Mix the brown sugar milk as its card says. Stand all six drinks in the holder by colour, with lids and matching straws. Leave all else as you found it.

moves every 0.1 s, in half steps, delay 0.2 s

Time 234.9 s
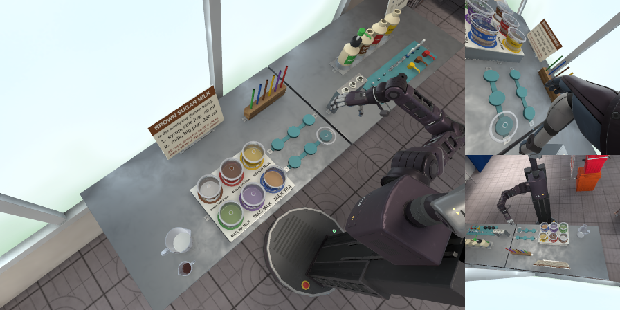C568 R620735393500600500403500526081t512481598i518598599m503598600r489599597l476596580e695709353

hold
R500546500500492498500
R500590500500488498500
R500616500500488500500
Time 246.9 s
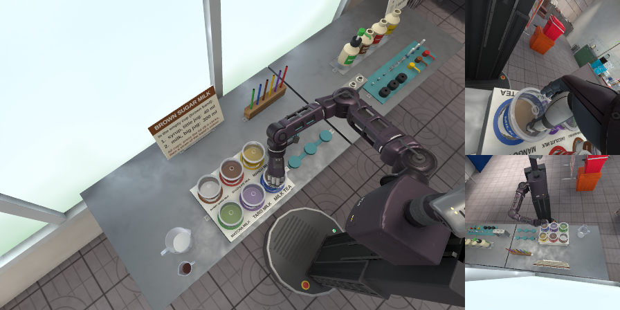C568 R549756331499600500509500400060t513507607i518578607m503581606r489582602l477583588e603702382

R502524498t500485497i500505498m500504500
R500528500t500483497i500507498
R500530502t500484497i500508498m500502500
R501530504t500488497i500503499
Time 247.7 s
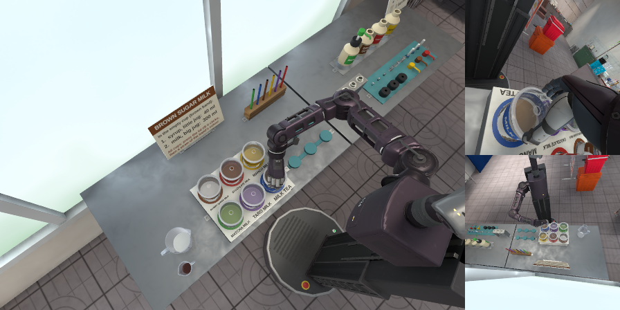C568 R549757331498600498509498400079t512491603i518584604m503582603r489582602l477583588e604704381

Rt503549497i499471499m500483501r500492500l501493503
R500528502t503549496l501492503
R500530502t502540499i500476500m500485501
Rt502530501i500481501m500487502l500497501
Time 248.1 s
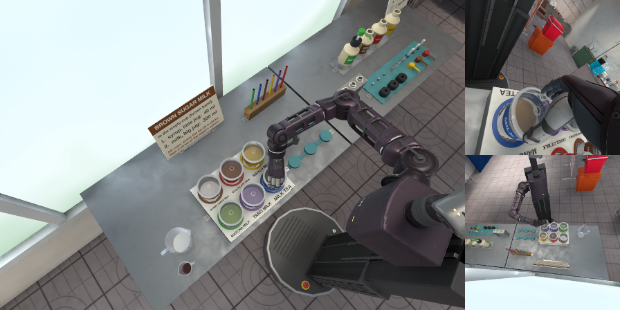C568 R550757331498600498509498400076t512493604i517581605m503581603r489581602l477582589e604704381

Rt501520502i500486501m500490502
Rt501510502i500491501m500493502
Rt501506501i500493501m500494502
R498524502t501505501i500495501m500495502
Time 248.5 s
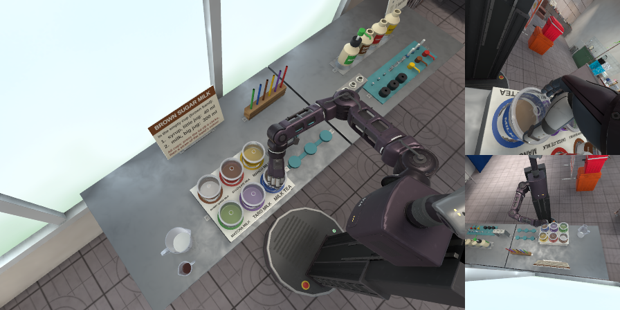C568 R550757331498600498509498400076t512493604i518581605m503581603r489574602l477576591e604704381

R499496504t501501500i500501500m500501502r500506500l500505498
R499470504t501494498i500511497m500511500r500517498l500513494
R500466502t498489496i500517494m500517497r500519497l499519489
Rt500489495i500516494m500516496r500517495
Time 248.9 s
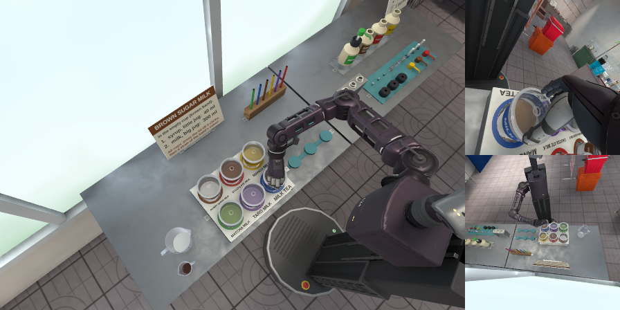C568 R550757331499600498509498400076t512492603i518580606m503580604r489575602l477576591e604704381

Rr500510496
R499498496m500504498l500504497
hold
R500500498m500499500
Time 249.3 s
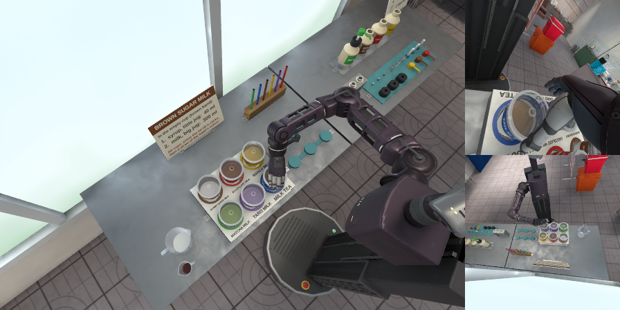C568 R550753331499600500509500400081t512482599i518597600m503597601r489596598l476594581e604702382

Rt500501501i498498501m500486502r500493502l500498501
Rt500504503i497494503m500456493r500467502l501481510
Rt501507504i496492504m501443472r501444484l504452505
Rt500508504m502456464r502445464l506440481
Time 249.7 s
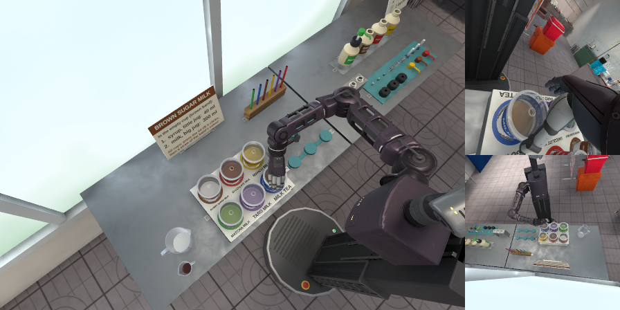C568 R550753331499600500509500400081t512481598i517598599m503595601r489597598l476596580e604701382

Ri498496502m502480472r503467461l505456463
Rm501495488l502482466
Rm500498494l500499483
Rm500499496r500500495l500501495
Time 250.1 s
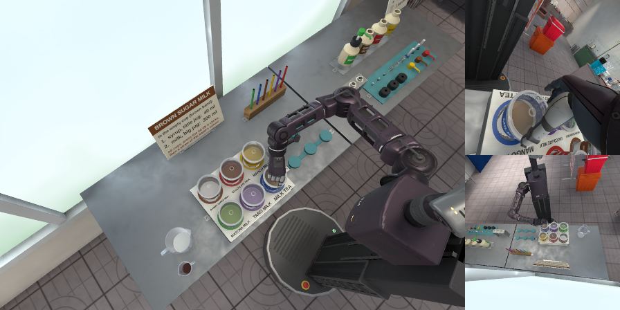C568 R550753331499600500509500400063t513488603i513590603m505539569r491535569l482534568e604702382

R496498511500508500500t500516501i500488502r500501496l501500498
R491494532500524500500t500511501e520486513
R487490551500536500500t500514501i500488501r500500498
R486488559500540500500t500510500i500489500
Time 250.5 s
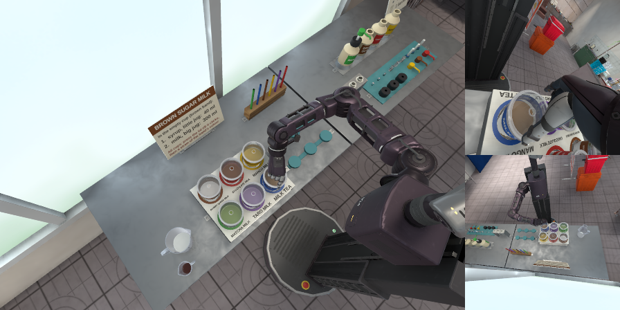C568 R549752332500600500508500400057t512493604i513587605m505537563r492534557l482533551e604701382

R484488560500540500500t500512500i500490500
R486490557502538500500t500511500i500490500
R486490557502540500500t500509500i500489500
R486488557502540500500t500498500i500498500
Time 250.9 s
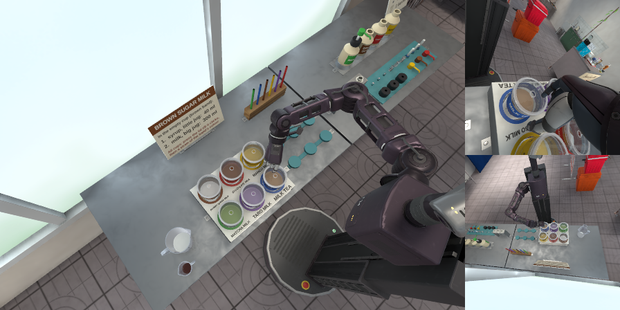C568 R547750344500600499482499402032t512509605i513570606m505537563r492534556l482532550e611699385

R484488558500540500500t501511498i501487498m500500499r500500499l500501499
R484488560500540502500t500503500i499496500m500500499r500501500l500501500
R486490559500540502500t500504500m500499500r500501500
R486490557502540500500t501510498i501490498m500500499
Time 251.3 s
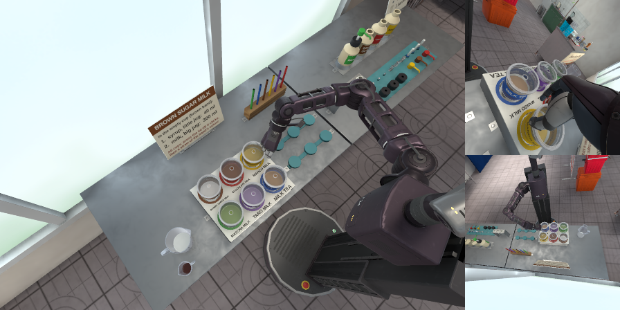C568 R543748356500600500455500410022t513515605i513562606m505537562r492534555l482533550e616697387

R486490557502538500500t500501500i500501500m500500501r500499500l500499500
R486488557500538500500t500499500i500502500r500499500e513482506
R486488557500540500500e509486505
R486488557500540500500e511486504
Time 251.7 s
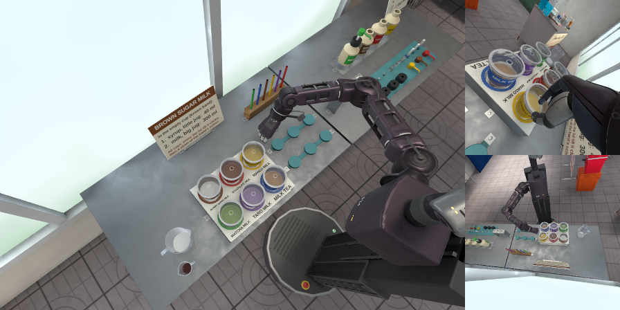C568 R540746368500600500433500426007t513525604i513553604m505536562r492534555l482533550e620695389

R486490557502540500500
R486490557502540500500
R486488557502540500500
R486488557500538502500
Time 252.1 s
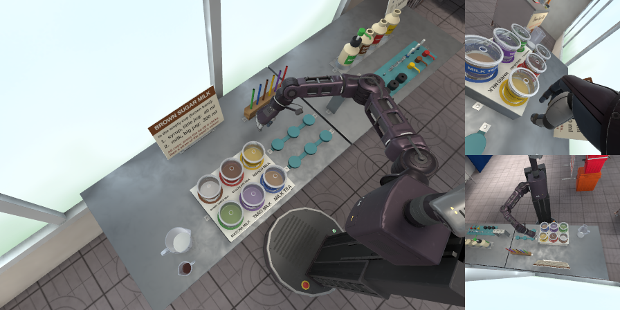C568 R537744380500600500415500448015t513520604i513558605m505536563r492533555l482532550e621693389

R486488557500538502500
R484488558500540500500
R483488556502540500500
R485490555502540500500
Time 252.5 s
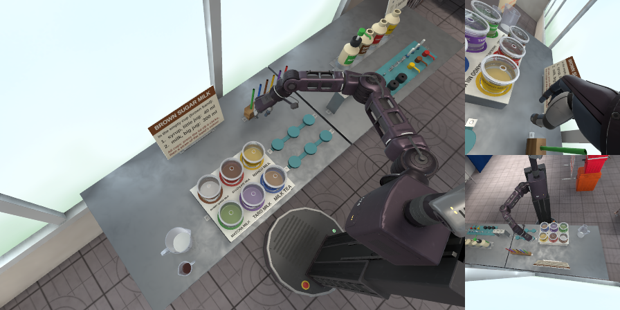C568 R534742393500600500404500473015t513520604i513558605m505536563r492533555l482532550e621691390

R486490557502540500500
R486488559502540500500
R486488557502540500500
R486488557500540500500
